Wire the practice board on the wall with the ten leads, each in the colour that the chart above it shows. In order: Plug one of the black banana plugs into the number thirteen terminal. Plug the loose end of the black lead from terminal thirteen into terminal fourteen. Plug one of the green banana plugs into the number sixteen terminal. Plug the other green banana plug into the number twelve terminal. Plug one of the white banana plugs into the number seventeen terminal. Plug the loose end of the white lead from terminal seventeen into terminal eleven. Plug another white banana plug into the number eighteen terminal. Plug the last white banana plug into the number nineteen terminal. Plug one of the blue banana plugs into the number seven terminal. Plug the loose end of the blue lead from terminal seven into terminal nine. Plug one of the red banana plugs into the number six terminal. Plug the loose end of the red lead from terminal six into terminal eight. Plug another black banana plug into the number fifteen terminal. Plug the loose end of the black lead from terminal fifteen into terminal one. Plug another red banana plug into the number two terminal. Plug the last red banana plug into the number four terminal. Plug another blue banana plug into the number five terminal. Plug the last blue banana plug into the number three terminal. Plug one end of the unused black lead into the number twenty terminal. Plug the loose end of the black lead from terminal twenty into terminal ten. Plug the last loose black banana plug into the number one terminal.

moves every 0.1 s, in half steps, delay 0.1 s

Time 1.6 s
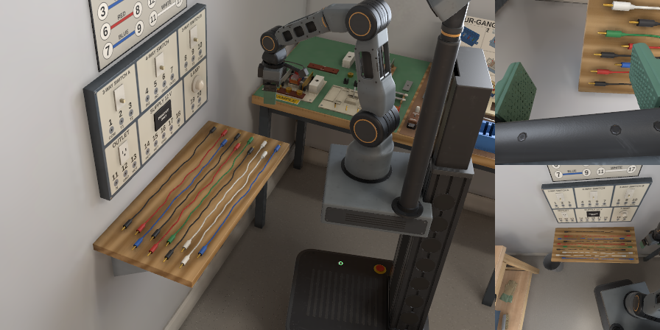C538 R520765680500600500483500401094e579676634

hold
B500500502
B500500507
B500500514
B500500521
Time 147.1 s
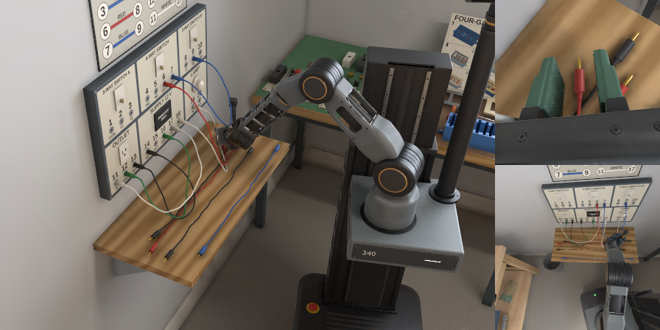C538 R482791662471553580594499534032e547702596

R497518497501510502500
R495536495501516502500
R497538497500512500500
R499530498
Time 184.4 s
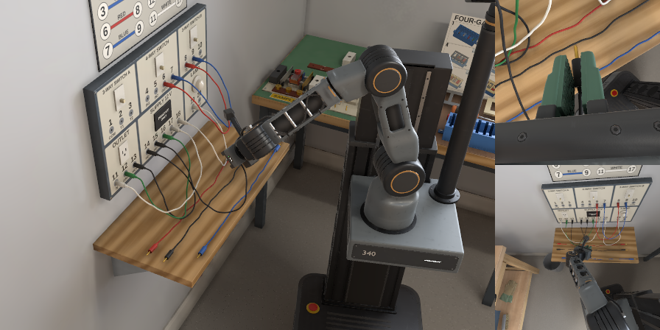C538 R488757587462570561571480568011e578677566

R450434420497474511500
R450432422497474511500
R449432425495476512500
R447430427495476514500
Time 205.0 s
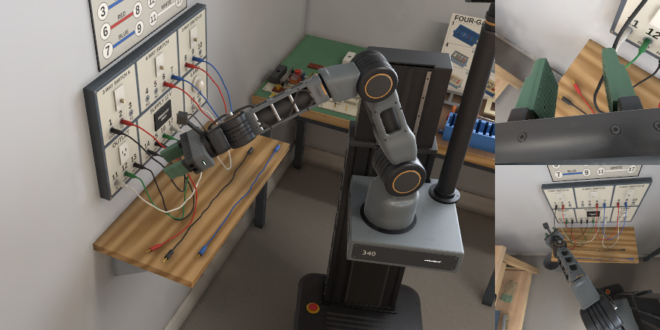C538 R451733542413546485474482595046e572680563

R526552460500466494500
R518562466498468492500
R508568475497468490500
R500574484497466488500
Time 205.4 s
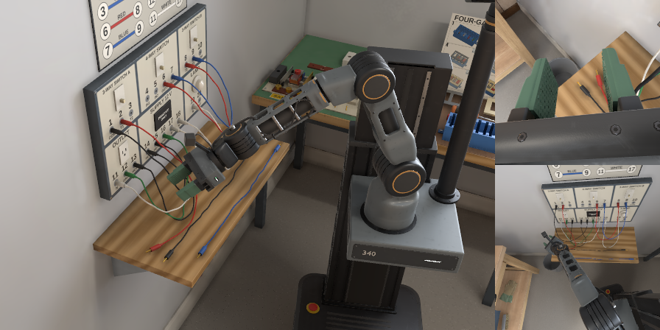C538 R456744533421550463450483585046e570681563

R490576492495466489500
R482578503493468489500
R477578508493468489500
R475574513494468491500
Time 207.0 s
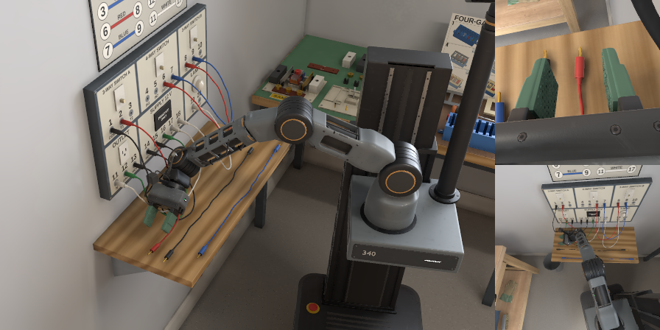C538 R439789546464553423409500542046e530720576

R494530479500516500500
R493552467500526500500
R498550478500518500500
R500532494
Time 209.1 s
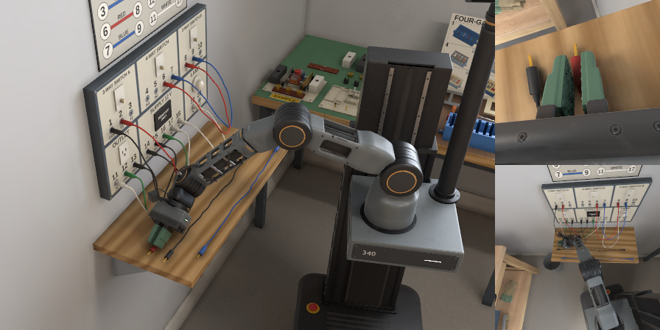C538 R438800542454553429416500554011e529723573

R527434478501508498500
R548434462505516495500
R566444453507518494500
R575452457509520494500
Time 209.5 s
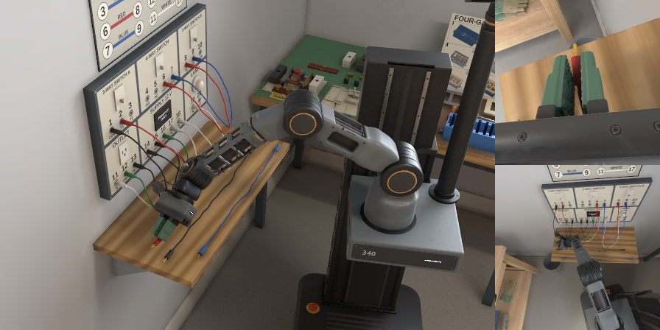C538 R444788537451555432419501559011e536709570

R571446487509524495500
R559434519508528500500
R543432542512532505500
R530432548515534510500
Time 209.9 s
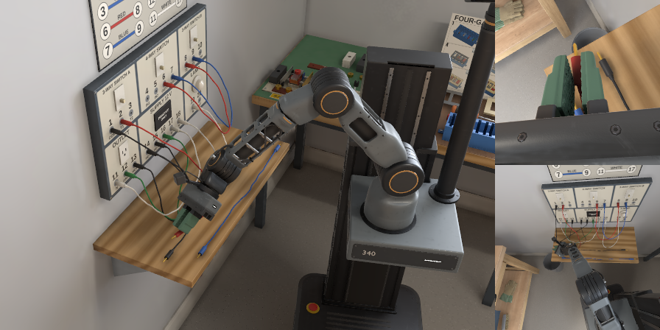C538 R458775535442559444432503573011e552691566

R523430554515534517500
R520424559513536519500
R518420559513536517500
R526416559511538518500
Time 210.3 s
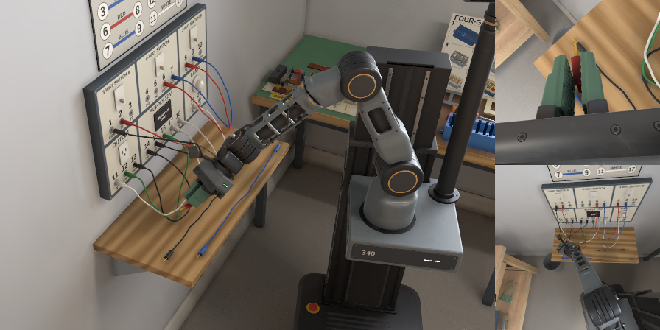C538 R463762547430561463452497587011e567682568

R533406561509538518500
R536388565505536519500
R533358570503536526500
R522324581501538533500
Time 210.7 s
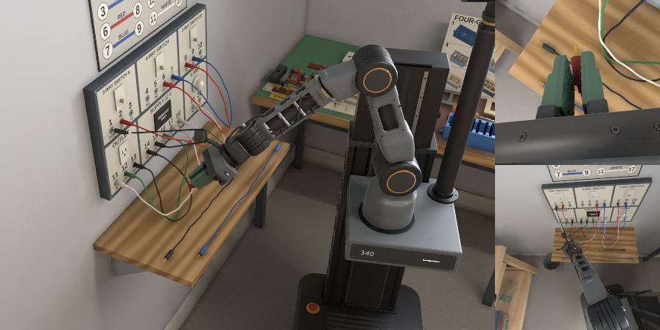C538 R466758559424563488476490597011e576678568

R504288592496538540500
R507488488502484506500
hold
hold
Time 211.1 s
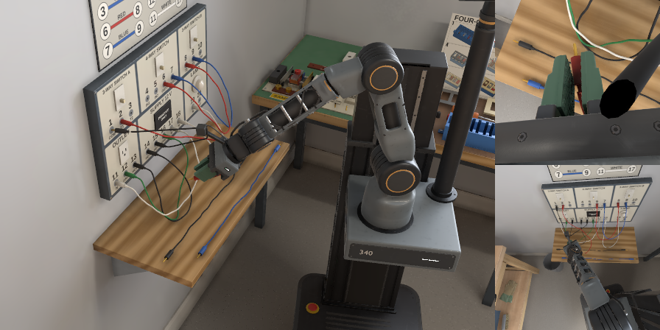C538 R471766560431572499486489598011e575678566

hold
hold
R498498499
hold
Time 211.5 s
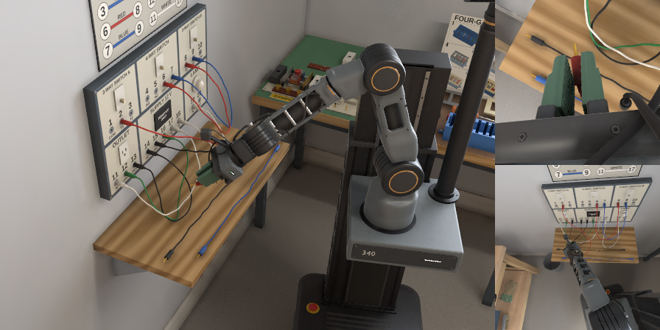C538 R470757560424565495483488598011e578677567

hold
hold
hold
R499500498
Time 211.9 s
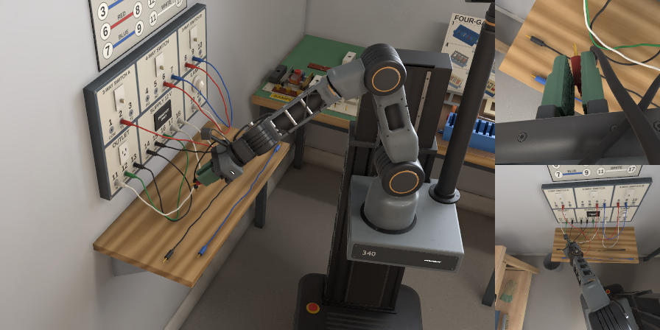C538 R470757561424564495483488598011e578677567

hold
hold
hold
hold
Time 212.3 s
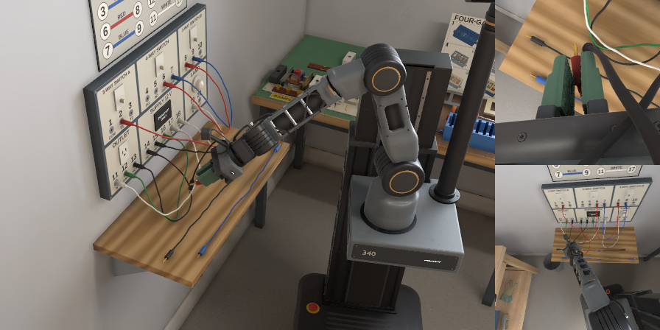C538 R470757561424565495483488598011e578677567

hold
R497510495497512495500
R494520491494526487500
R493526489493530483500
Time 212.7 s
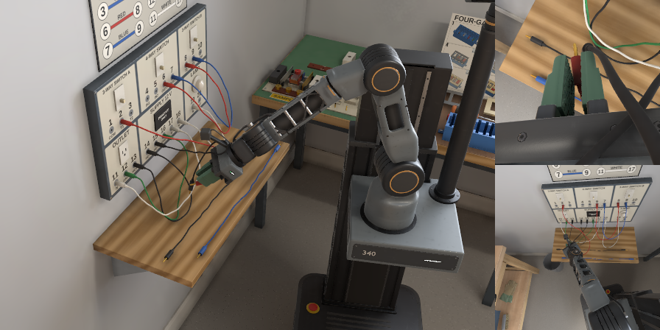C538 R470758560425566497486489598011e577678567

R495526489493530483500
R497526488491530482500
R498524486491530482500
R502524485490528480500
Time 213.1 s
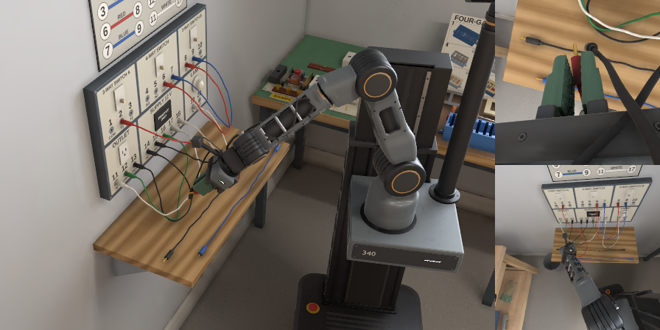C538 R468764558435575509508496600011e571680564

R505524482490528480500
R508522483490526478500
R510520483488526478500
R510520483488526478500
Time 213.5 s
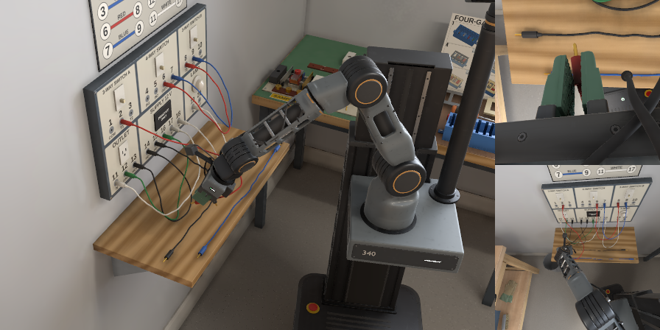C538 R469769554450585515529500596011e565683561

R509520481487524476500
R509518481486522477500
R512518482484522478500
R514516482483522476500
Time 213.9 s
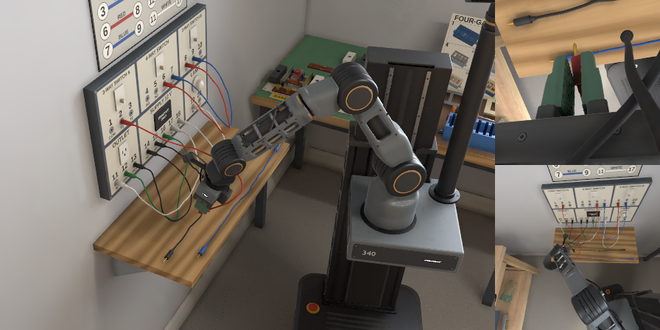C538 R472773550468594513546503589011e560686559

R513516480483520476500
R511516480483518476500
R511514480483518476500
R511514480483518474500
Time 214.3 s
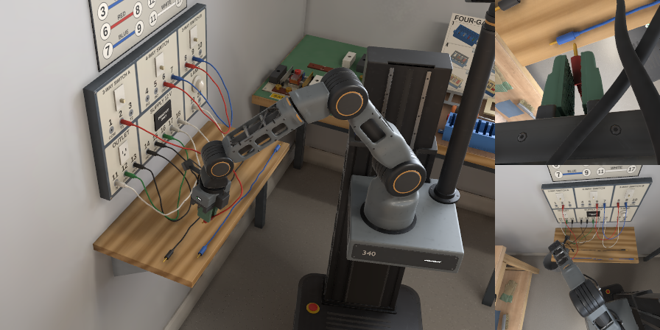C538 R474777545487599504560504580011e555690559

R513514480481518474500
R511514480481516474500
R512512482481514474500
R510512483481514476500
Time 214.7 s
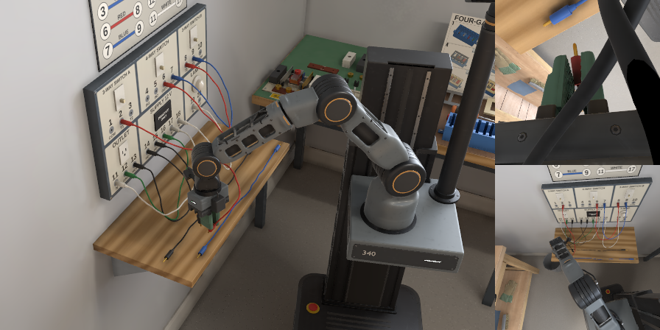C538 R477780541507599490571502571011e549695559

R508510485482512480500
R506504490489506489500
hold
hold
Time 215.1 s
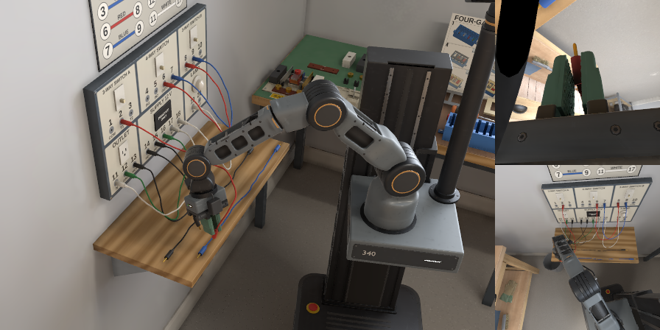C538 R479782538520595477576500565011e545698560

hold
hold
hold
hold
R501502502
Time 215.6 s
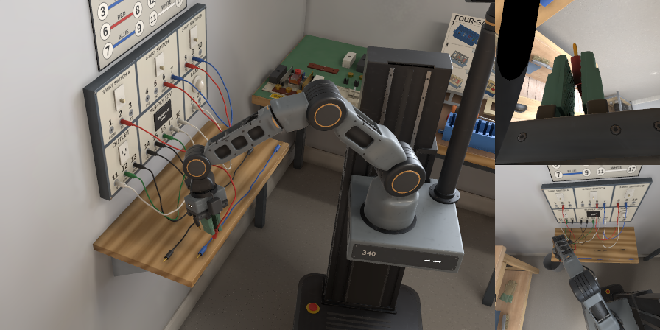C538 R479782538520595477576500565011e545698560

hold
hold
hold
R493494489491512496500
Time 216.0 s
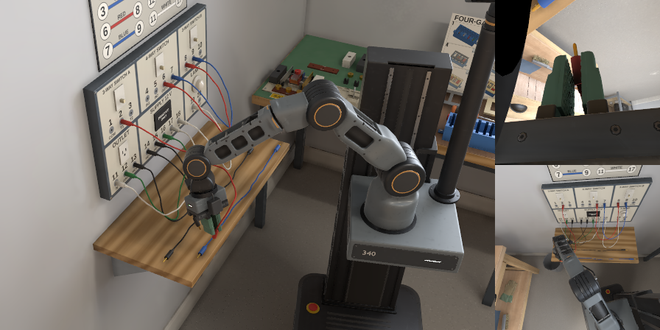C538 R479782538520595477576500565011e545698560

R486490479481522493500
R483488474479524491500
R482486472477524492500
R484486471477524492500
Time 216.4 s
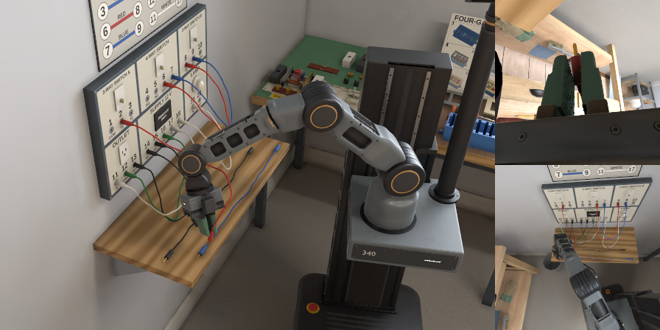C538 R476780533520590462585503552011e543700561

R483486474477524490500
R483486474477524490500
R482486472477524490500
R482486472474522488500
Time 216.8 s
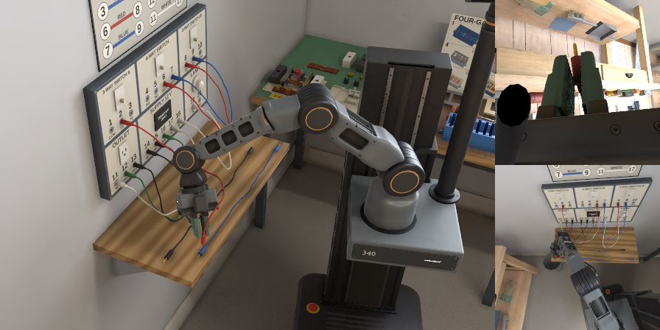C538 R472777528518581443593505535011e541703563

R482486472474520486500
R483486476476520488500
R486488479480516489500
R490492486488510493500
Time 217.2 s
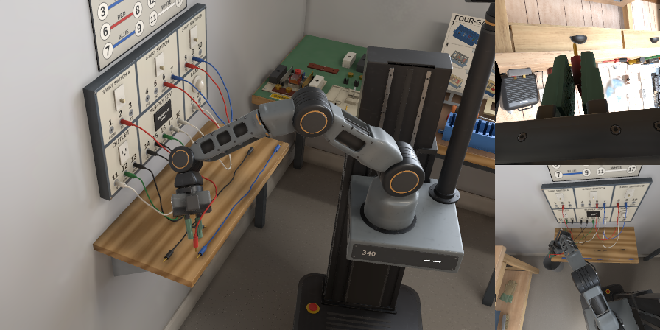C538 R468774522515567427598501520011e538706564

hold
hold
R502500499
hold
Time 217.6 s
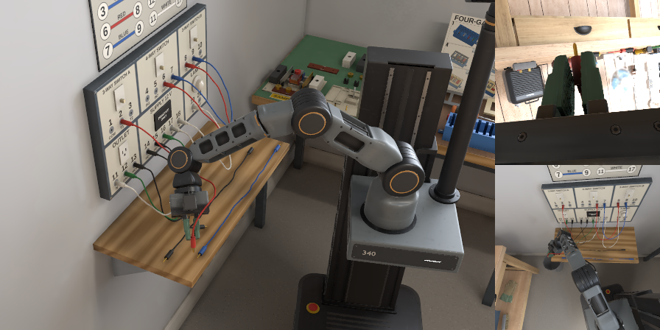C538 R467773521514564425598499518011e537707564

hold
hold
hold
hold
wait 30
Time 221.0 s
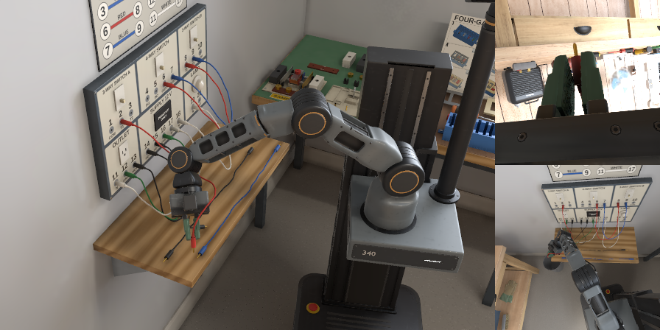C538 R467773521514564425598499518011e538707564

hold
hold
R509480487
R517460477
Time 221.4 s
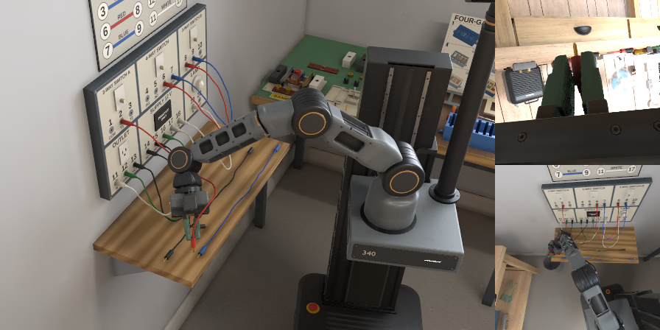C538 R468773521514564425598499518011e538707564

R521452471
R519454472
R519452470
R518456474
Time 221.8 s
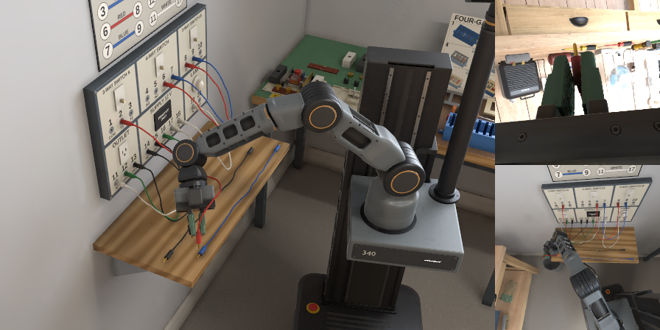C538 R472763515514564425598499518011e543701562

R512472484
hold
hold
hold
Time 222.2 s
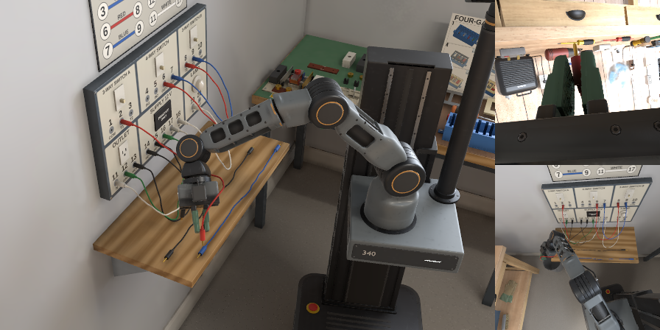C538 R474758512514564425598499518011e546697561

hold
hold
hold
hold
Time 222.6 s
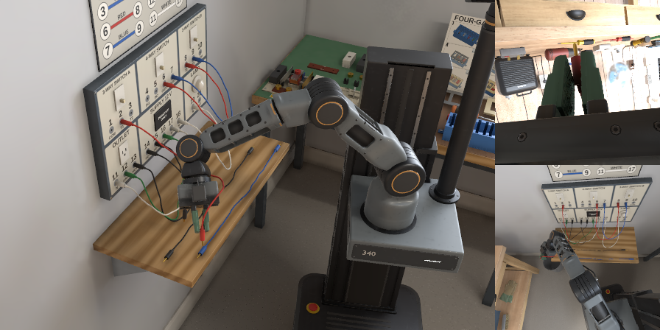C538 R474758512514564425598499518011e546697561

hold
hold
hold
hold
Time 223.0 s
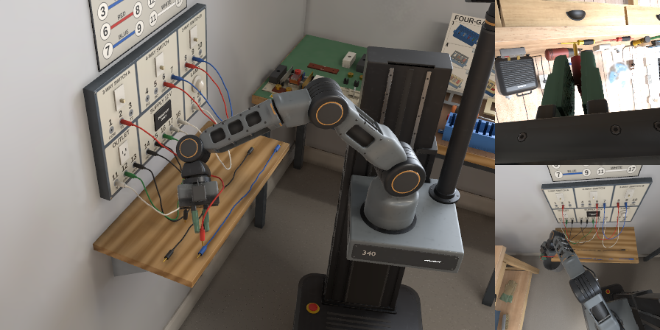C538 R474758512514564425598499518011e546697561

R511504503501490502500
R522508506501478502500
R529510509502472501500
R532510512502472501500
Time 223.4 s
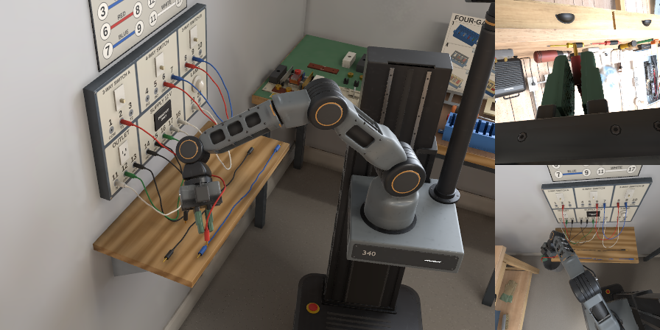C538 R477759513521565427596500528011e545698561

R533510516502470501500
R532512518502470501500
R530514519502470501500
R530512519502470501500
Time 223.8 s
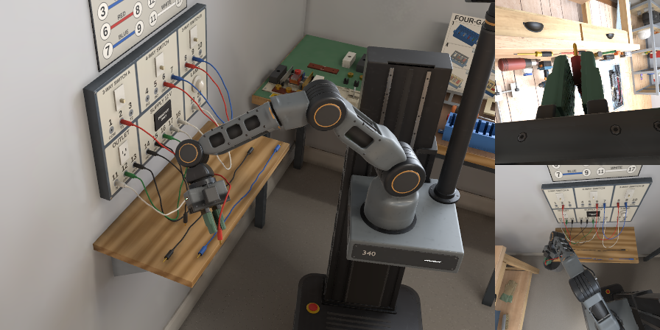C538 R484762516536567435587501549011e545698560

R529512521502470501500
R528512526502470501500
R526512528502470501500
R524512529502470501500
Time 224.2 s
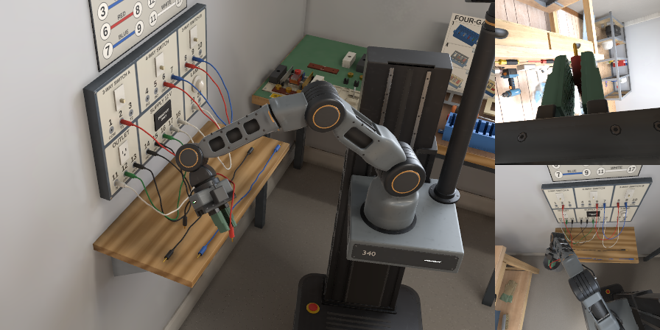C538 R490764522549568445574501567011e544699560

R522512529502470501500
R523512531502470501500
R521512534502470501500
R520512534502470501500
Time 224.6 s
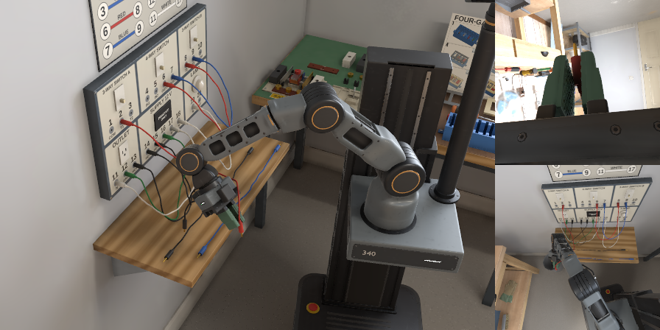C538 R495767528559569459557500582011e543700560

R516512535502470501500
R513514532503474505500
R508518523506482515500
R501522512508490523500
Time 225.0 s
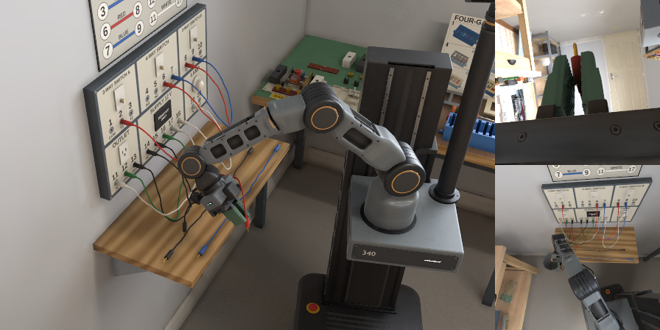C538 R499770535563572473539500592011e543700560

R496524507510494528500
R494526508510496528500
R494524508510496528500
R490524509510496528500
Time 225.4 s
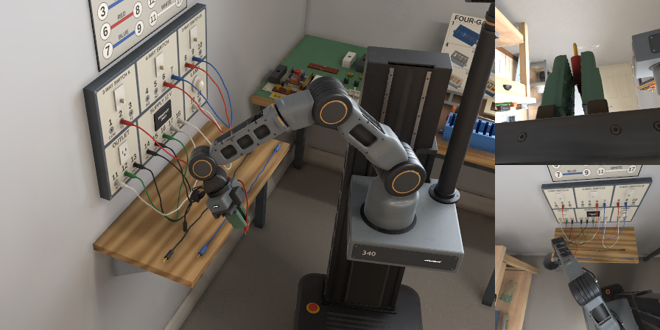C538 R498776537548585481535501594011e548696560

R488524509510496528500
R487522512510494528500
R485520512510494528500
R484520510510496528500
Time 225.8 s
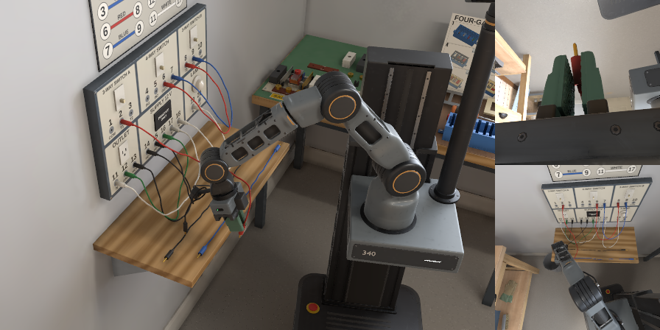C538 R495781540529595489531501595011e552692559

R482520511508496529500
R480518512508496529500
R478516512510496528500
R478514510509496527500
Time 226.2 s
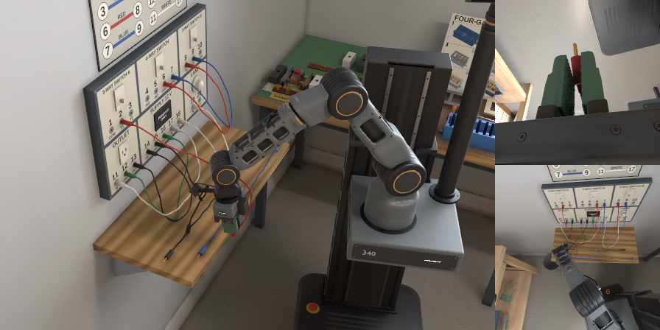C538 R491785542508600496528501596011e555689559

R480512510508496523500
R484508509507496519500
R491504505503498512500
hold
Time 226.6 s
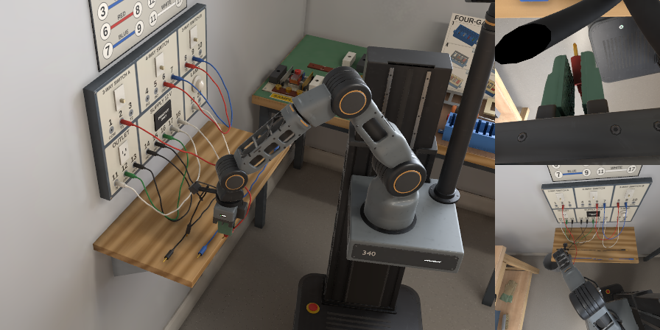C538 R487788544493600502525500597011e557688559

hold
hold
R512494497497502488500
R521490494494502477500
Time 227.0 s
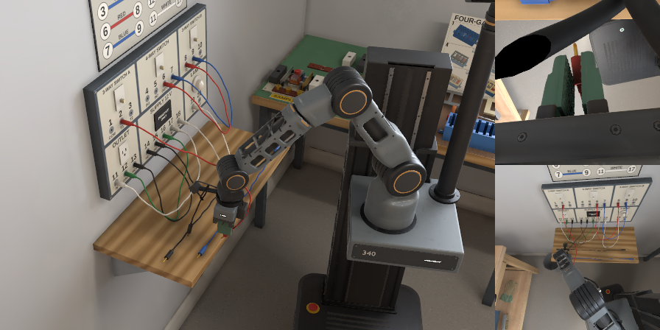C538 R487788544493600501526500597011e557688559

R525486493493502473500
R525484491492502471500
R525482491492502469500
R523482492492502469500
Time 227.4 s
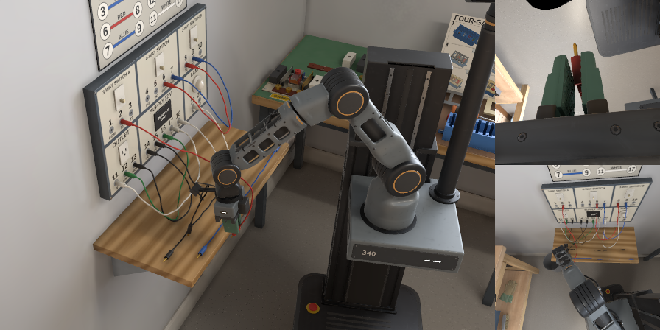C538 R492784542514599496527501596011e556689559

R521480492490502472500
R519478493490502472500
R517478495492502469500
R515476496492502469500
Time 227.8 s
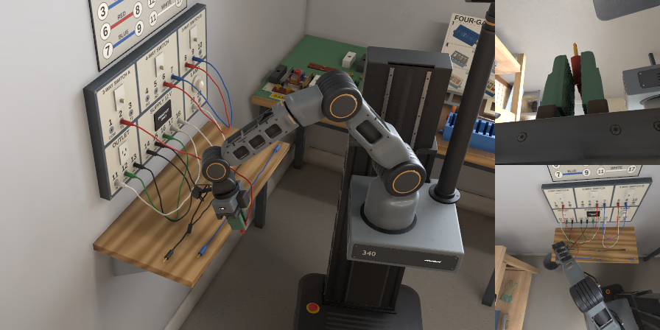C538 R497780541535593489529501596011e553691560

R513476494492502469500
R511474495492502471500
R509474495490502472500
R507474496490502470500
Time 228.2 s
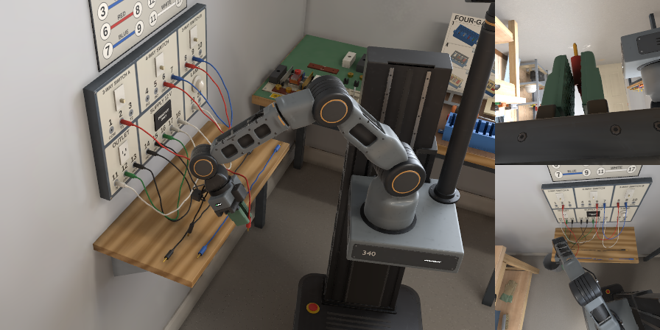C538 R500774540555582482530500595011e548695560

R505474497492502469500
R503474497492502471500
R500474500492502471500
R501474498492502471500
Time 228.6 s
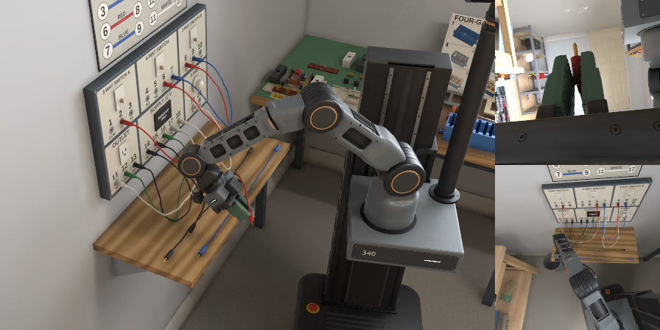C538 R501768539571566476532500595011e543701561

R518474481492500477500
R534472464494500487500
R539474460498500492500
R532480466
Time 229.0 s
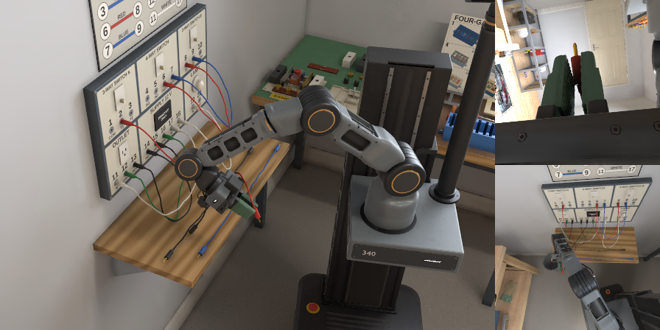C538 R505762534580554473532500595011e541702560

R518490481499500498500
R507496494
hold
hold
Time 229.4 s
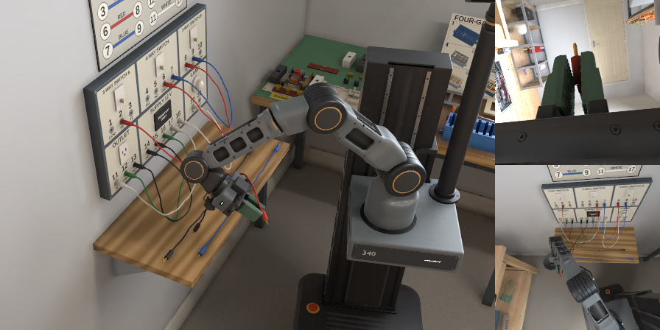C538 R509760531580553473532500595011e544699558

hold
hold
hold
R499510498503500510500
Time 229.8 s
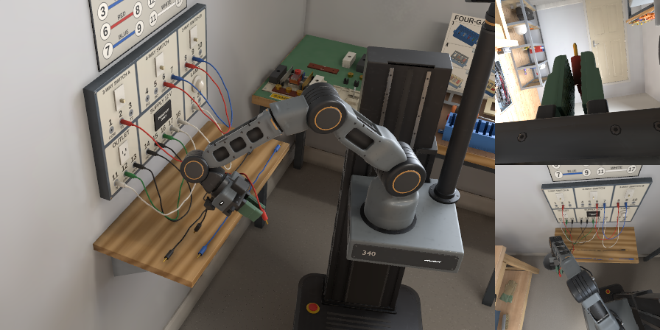C538 R509760531580553473532500595011e544699558

R499520498505498519500
R498524501507498527500
R496524501508498529500
R494524502510498528500
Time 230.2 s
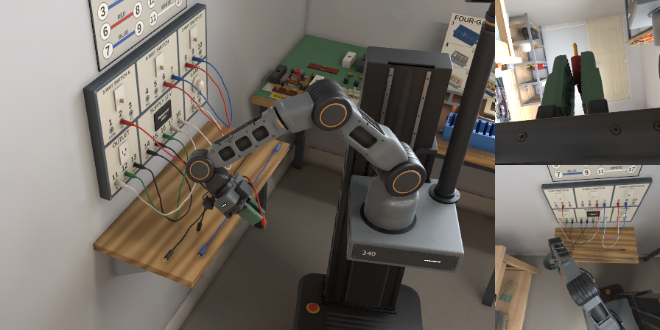C538 R508765531571566476531501595011e547697558

R492526502510498528500
R490526503508498529500
R488524503508498529500
R485524504508498529500
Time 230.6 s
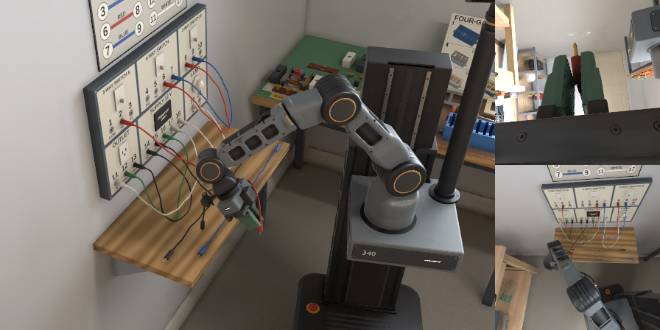C538 R506770531556581482530501596011e552693557

R483524505508498529500
R483522505510500528500
R481522505510500528500
R478522504508498529500
